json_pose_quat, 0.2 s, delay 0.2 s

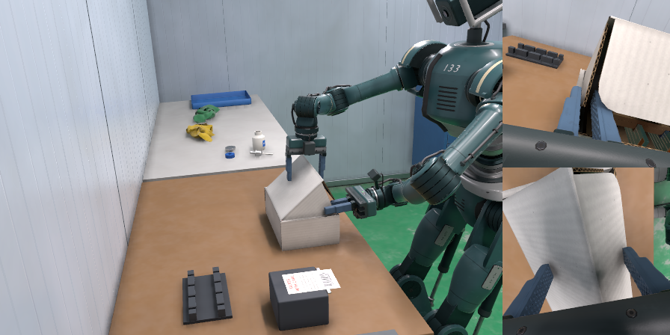R 500 -50 155, 6 2 -100, -100 -1 -6, 86. L 472 93 108, 100 5 -8, 5 -100 3, 14. Base. Camera 804 1283 687, -10 -93 -34, -99 13 -6
{"right": {"position": [0.500, -0.050, 0.155], "rotation": [0.026, -0.712, 0.702, -0.015], "gripper": 0.086}, "left": {"position": [0.472, 0.093, 0.108], "rotation": [0.007, -0.733, -0.028, -0.680], "gripper": 0.014}, "base": [0.000, 0.000, 0.000]}

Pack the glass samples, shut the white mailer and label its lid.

{"right": {"position": [0.503, -0.050, 0.144], "rotation": [0.040, -0.708, 0.704, -0.029], "gripper": 0.078}, "left": {"position": [0.432, 0.148, 0.122], "rotation": [0.084, -0.739, 0.083, -0.664], "gripper": 0.030}}
